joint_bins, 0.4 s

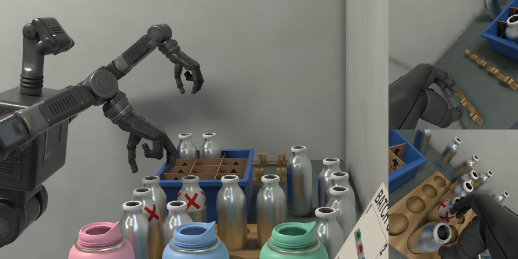R joints 132 76 -97 119 -94 77 -142, 465 -313 988, 0 0 -100, 99 13 0, 62, tips 15 8 124, 24 85 126, 6 85 125, -10 40 66, -21 39 59. L joints 138 83 -93 99 99 -87 3, 449 440 1054, 0 0 -100, -96 26 0, 26, tips 15 -27 124, 21 -68 126, 4 -67 125, -9 -33 67, -20 -33 62. Torso joints 172. Base. Camera 778 -1748 1384, -14 97 -21, 99 13 -5

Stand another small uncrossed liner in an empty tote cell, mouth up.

113 134 122 137 113 114 134 126 128 131 128 128 125 128 128 124 128 128 128 128 128 128 128 128 128 128 128 128 128 128 67 128 128 128 128 128 128 128 128 128 128 128 128 128 128 128 128 128 128 128
